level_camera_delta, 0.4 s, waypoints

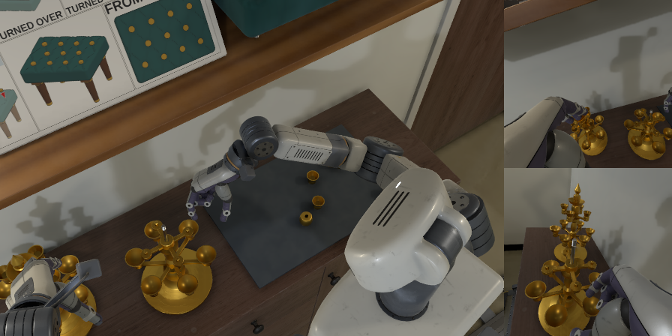R -88 1113 631, -3 91 -42, -100 -1 5, 31, tips 15 15 124, 15 79 126, 7 44 74, -10 41 66, -21 39 59. L -268 829 335, 25 94 24, 68 0 -73, 96, tips 15 12 123, 21 -106 124, 4 -106 125, -13 -107 122, -28 -104 102. Base. Camera 1351, 1 83 56, 100 -1 0

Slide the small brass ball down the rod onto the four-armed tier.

R639562565499494500501t500500500i500500500m500500499r500500500l500500499 L499500500 B500500500
